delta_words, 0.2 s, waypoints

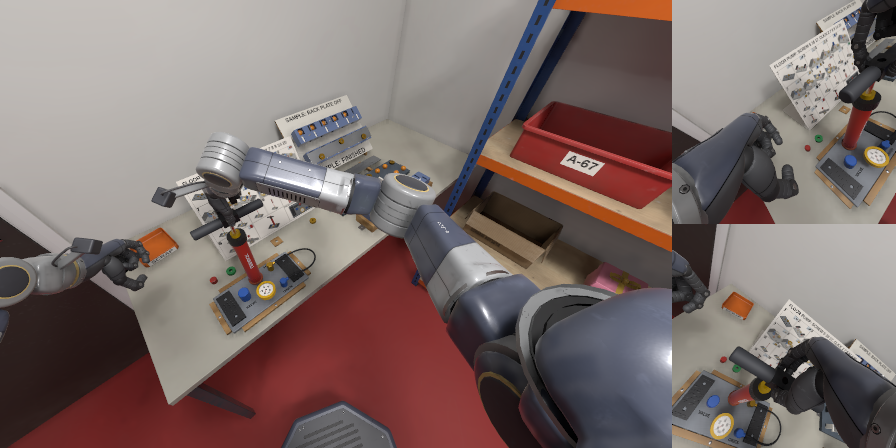R -259 431 414, 0 100 0, -64 0 77, 20, tips 15 28 124, 24 63 126, 6 63 125, -10 40 61, -21 40 54. L -422 487 299, 33 94 11, 35 -1 -94, 20, tips 17 -23 107, 17 -71 108, 6 -44 74, -10 -40 66, -22 -39 59. Base. Camera 1498, 0 74 67, 100 0 0

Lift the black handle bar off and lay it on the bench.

R right 22 up 33 away 6 close 14t503532488i498483494m499484493r500500498l500500499 L right 7 up 2 away 6 tipaway 0 close 1t500500500i500500500m500500500r500500500l500500500 B500500500
